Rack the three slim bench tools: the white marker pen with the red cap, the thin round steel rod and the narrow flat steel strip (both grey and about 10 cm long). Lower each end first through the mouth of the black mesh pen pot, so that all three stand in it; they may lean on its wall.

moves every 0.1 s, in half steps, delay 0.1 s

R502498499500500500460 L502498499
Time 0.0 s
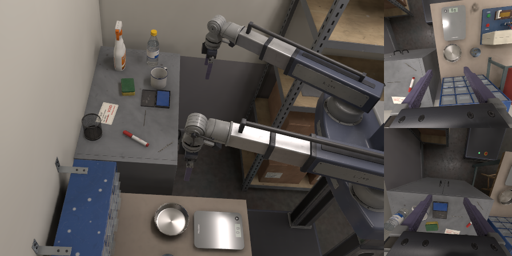C552 R552762539500600500501500400080e574700526 L531762410500600500501500400080e556700405

R488498494506492501460
R468496484514478499460
R446494473525462497500
R426490463531448495460
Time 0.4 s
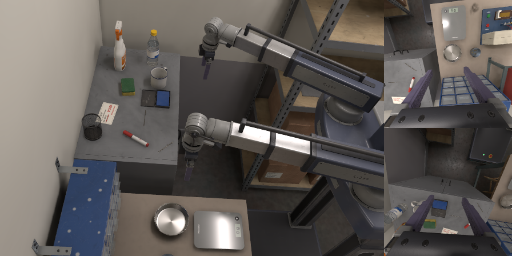C552 R546762536500600510516510402063e568700519 L531762410500600500501500400080e556700405

R415484458535440490466
R412478458537440486500
R412472458537442483500
R412468458536442478500
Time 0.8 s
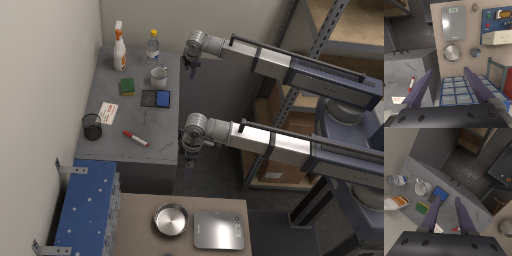C552 R527758528501593536558529424029e551700499 L531762410500600500501500400080e556700405

R411462456538444474500
R414456456538446470500
R413452455538448467500
R411448456537452463500
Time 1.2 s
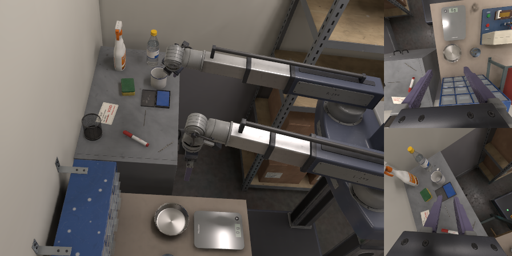C552 R507750519500580560588528463029e532700479 L531762410500600500501500400080e556700405

R417446457534456462500
R423448459533462464500
R439454468528472470500
R455464476521480477500
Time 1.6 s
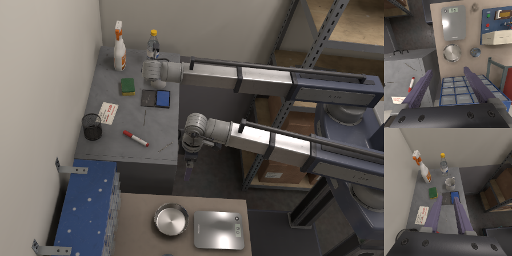C552 R489739510500562578600505495029e516700462 L531762410500600500501500400080e556700405

R475478486512488486500
R488488494507494492500
R496492498503496498500
hold
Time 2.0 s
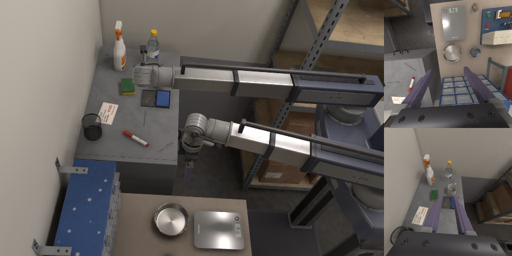C552 R486737508500559581600500500029e512700459 L531762410500600500501500400080e556700405

R502498499500500500500
hold
hold
hold
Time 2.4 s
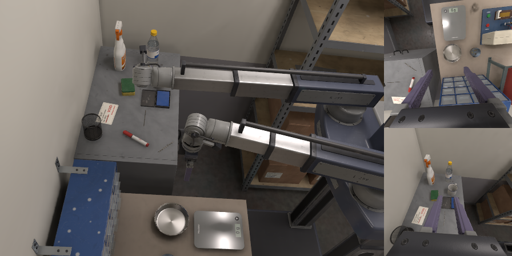C552 R486737508500559581600500500029e512700459 L531762410500600500501500400080e556700405

hold
R506496501
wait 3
R502498499
R502502499 L502502499
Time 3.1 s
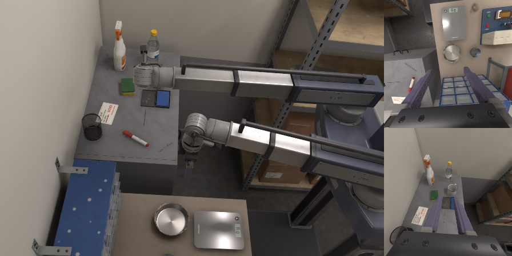C552 R487737508500559581600500500029e512700459 L531762410500600500501500400080e556700405

R502510499e500512500 L502510499e500512500
R502518499e500522500 L502518499e500522500
R500526500e500528500 L500526500e500528500
R500534500e500536500 L500534500e500536500
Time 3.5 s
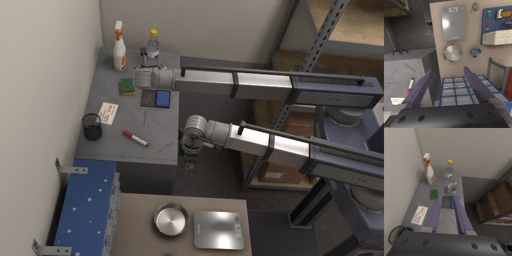C552 R487741508500559581600500500029e512703459 L531766410500600500501500400080e556703405

R503540500e501542502 L503542500e500542500
R503548500e501546502 L503548500e500546500
R502554499e501546504 L502554499e500546500
R502554499e501544504 L500556500e500544500
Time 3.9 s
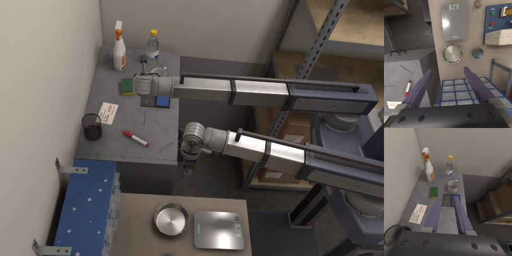C552 R487752508500560580600500500029e512713459 L531777410500600500501500400080e556713405

R503550500e501544502 L502556499e500544500
R503550500e501544502 L503556500e500544500
R502548499e500544500 L503556500e500544500
R502546499e500544500 L500554500e500544500
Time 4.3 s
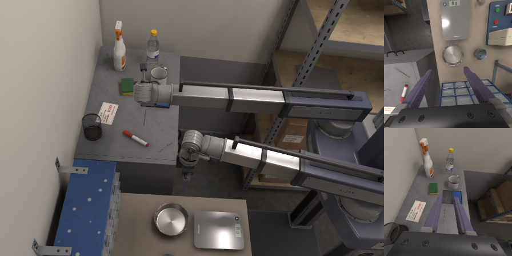C552 R487761508500560580600500500029e512723460 L531786410500600500501500400080e556723405

R502546499e500544500 L502554499e500544500
R502550499e500544503 L502558499e500544500
R502546499e500544500 L502554499e500544500
R501546502e500546500 L500554500e500546500
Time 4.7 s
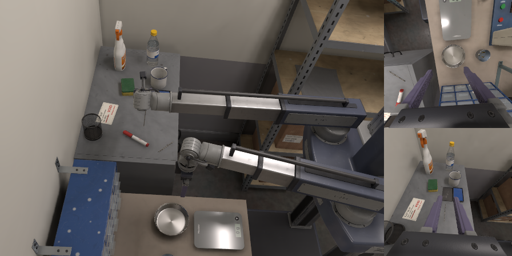C552 R487771508500560580600500500029e512733459 L531796410500600500501500400080e556733405

R500548500e500544500 L503554500e500544500
R502548499e501544502 L503554500e500544500
R502548499e501544502 L502556499e500544500
R503548500e501544502 L500556500e500544500
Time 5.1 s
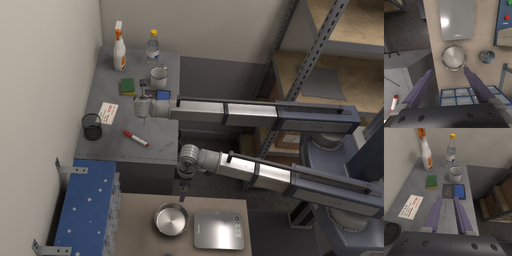C552 R487781508500560580600500500029e512743459 L531806410500600500501500400080e556743405

R503548500e501544502 L500554500e500544500
R502550499e501544502 L503558500e500544500
R502548499e500546500 L503556500e502546499
R500546500e500544500 L502554499e500544500
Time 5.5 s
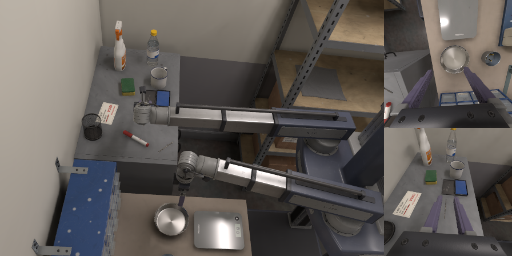C552 R487791508500560580600500500029e512753459 L531816410500600500501500400080e556753405

R502548499e500544500 L500556500e500544500
R502548499e500544500 L500554500e500544500
R502548499e501544502 L502556499e500544500
R500548500e501544502 L502556499e502544499
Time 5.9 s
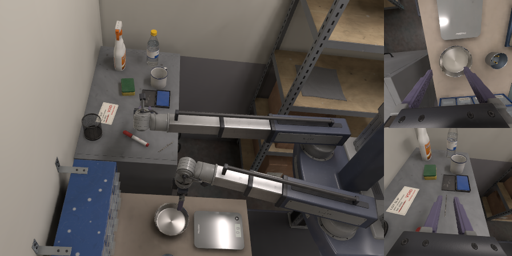C552 R487801508500560580600500500029e512763459 L531826410500600500501500400080e556763405

R503548500e501544502 L502556499e500544500
R503548500e501544502 L501556502e500544500
R502544499e500544500 L503552500e500544500
R500538500e500544497 L502546499e500544500
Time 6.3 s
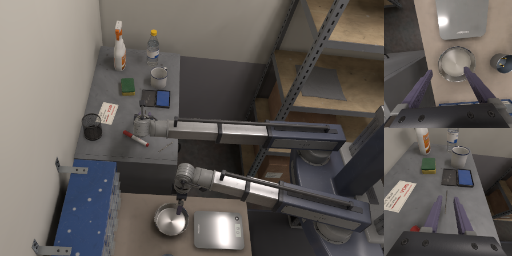C552 R487811508500560580600500500029e512773459 L531836410500600500501500400080e556773405

R502530499e499540496 L502536499e500540500
R502520499e500526497 L500524500e500526500
R502510499e500512500 L500510500e500512500
hold
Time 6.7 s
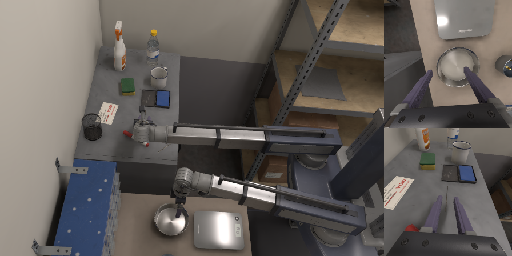C552 R487816508500559581600500500029e512779459 L531842410500600500501500400080e556779405

hold
R501498502500500500494
R501504502496500501500 L503498500
R500510500493500500500
R499518498488500501500
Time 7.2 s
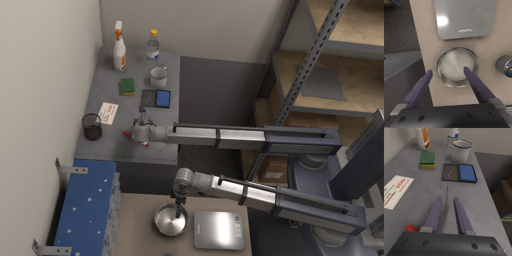C552 R487818508500561579600500500027e512779460 L531842410500600500501500400080e556779405

R499524498486500501500
R499524498483500500500
R499524498484500499500
R500518500487500499500
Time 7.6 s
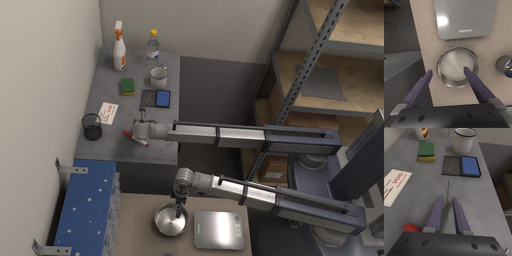C552 R486823508500570572600500500023e511779463 L531842410500600500501500400080e556779405

R500514500490500500500
hold
R502500499498500501500
hold
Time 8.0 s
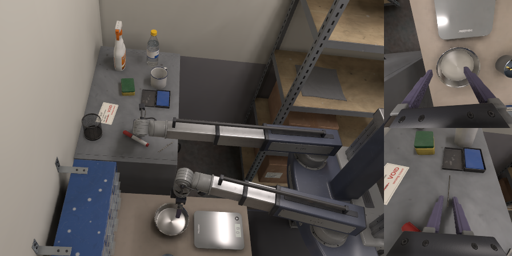C552 R486825508500573569600500500023e511779465 L531842410500600500501500400080e556779405

R502498499
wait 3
R500498500
hold
hold
R502498499
hold
R502500499500500500500
R502502499497500500500
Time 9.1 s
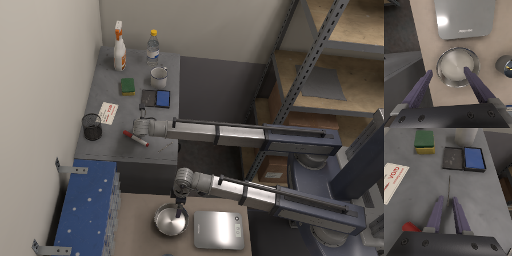C552 R486825508500573568600500500023e511779465 L531842410500600500501500400080e556779405

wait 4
R500498500500500500478
hold
hold
hold
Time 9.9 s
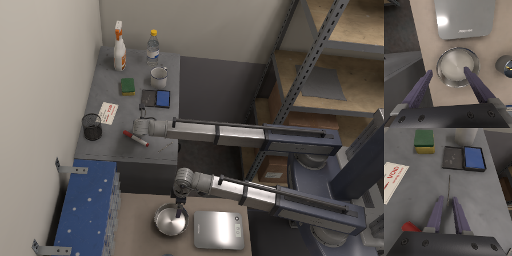C552 R486825508500573568600500500019e511779466 L531842410500600500501500400080e556779405

hold
hold
hold
hold
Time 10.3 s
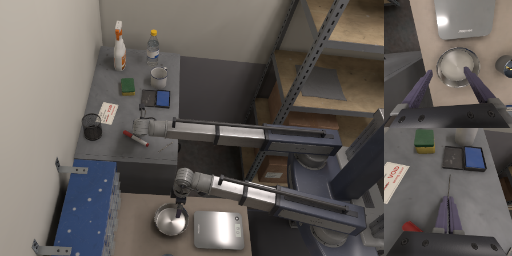C552 R486825508500573568600500500002e511779465 L531842410500600500501500400080e556779405

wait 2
R501496502 L500496500
R501488502e501490502 L500488500e500490500
R501476502e501478502 L500476500e500478500
R503464500e500466500 L502464499e500466500
R502452499e500460497 L502454499e502460499
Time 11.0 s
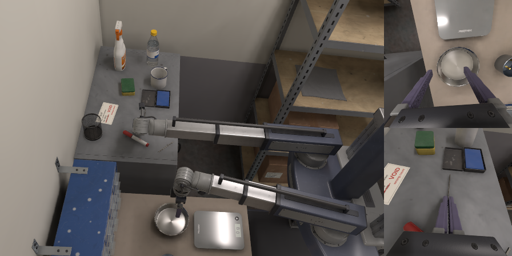C552 R486821508500574568600500500002e511775466 L531838410500600500501500400080e556775405

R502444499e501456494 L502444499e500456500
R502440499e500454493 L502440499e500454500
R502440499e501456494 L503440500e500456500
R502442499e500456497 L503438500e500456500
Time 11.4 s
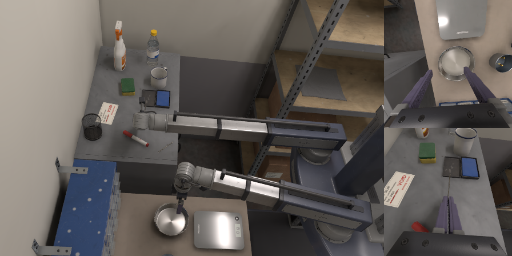C552 R486811508500572569600500500002e511765465 L531828410500600500501500400080e556765405

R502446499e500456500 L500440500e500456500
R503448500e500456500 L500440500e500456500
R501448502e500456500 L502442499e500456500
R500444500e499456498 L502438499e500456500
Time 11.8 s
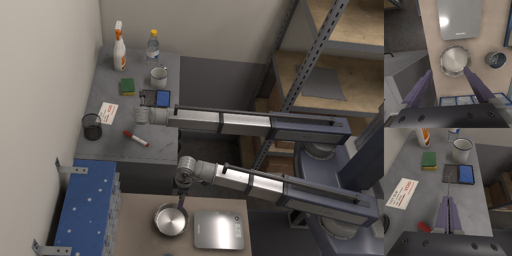C552 R486801508500572569600500500002e511755465 L531818410500600500501500400080e556755405

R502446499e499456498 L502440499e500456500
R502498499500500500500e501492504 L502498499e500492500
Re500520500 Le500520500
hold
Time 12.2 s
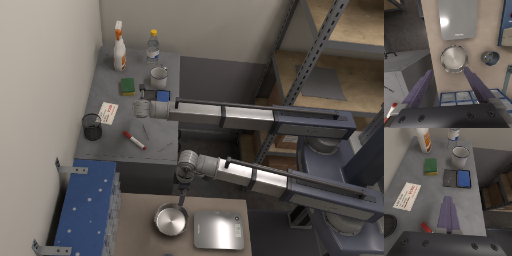C552 R486797508500573568600500500000e511752465 L531814410500600500501500400080e556752405

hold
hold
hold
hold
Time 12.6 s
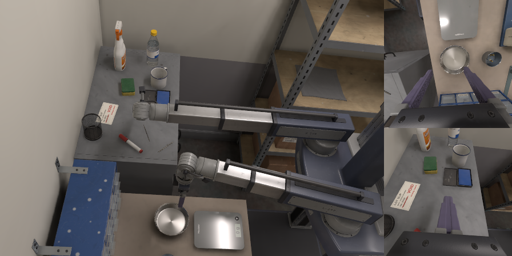C552 R486798508500572569600500500000e511753465 L531815410500600500501500400080e556753405

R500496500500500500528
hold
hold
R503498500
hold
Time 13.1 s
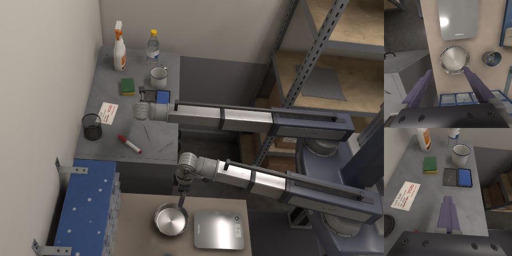C552 R486798508500572569600500500003e511753465 L531815410500600500501500400080e556753405

hold
hold
hold
hold
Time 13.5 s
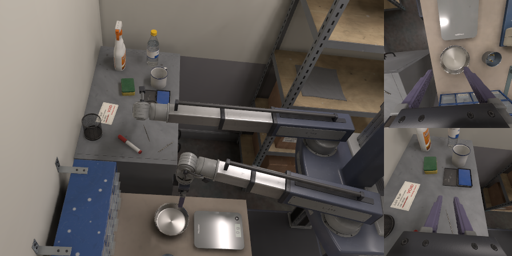C552 R486798508500572569600500500028e511753465 L531815410500600500501500400080e556753405

hold
R508494477503490500500
R517490453506478501500
R527486428507466502500
R532484415508458501500
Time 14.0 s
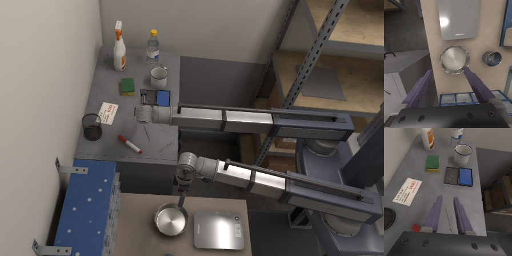C552 R488797502492571570599500511028e520753457 L531815410500600500501500400080e556753405

R528484420508460501500
R521488440506470501500
R511494467501484502500
hold
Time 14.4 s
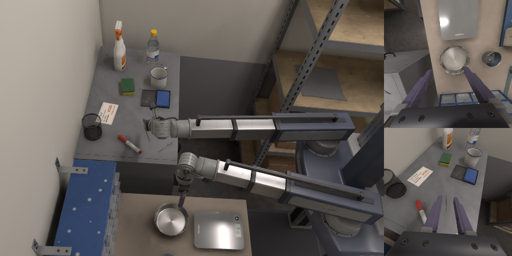C552 R493795487474567569594500535028e534753446 L531815410500600500501500400080e556753405

hold
R501498502500500500500
R503498500
R503506500e500508500 L501506502e500508500
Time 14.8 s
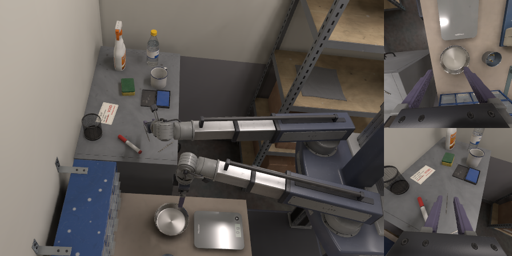C552 R493795486473567569593500536028e535753446 L531815410500600500501500400080e556753405

R502522499e500524500 L501522502e500524500
R500540500e498538501 L500540500e500538500
R500552500e498546504 L500552500e500546500
R500556500e496546505 L502556499e500546500
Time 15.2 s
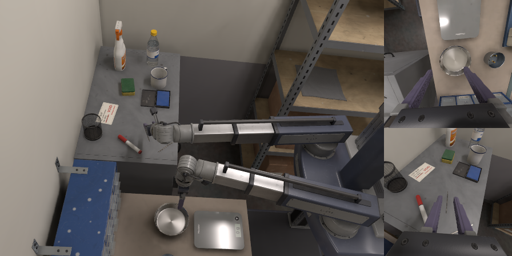C552 R493804486473568568593500536028e535760447 L531824410500600500501500400080e556760405

R502554499e498546504 L502556499e500546500
R503550500e498544501 L502556499e500544500
R503548500e500544500 L500556500e500544500
R500542500e500544497 L501550502e500544500
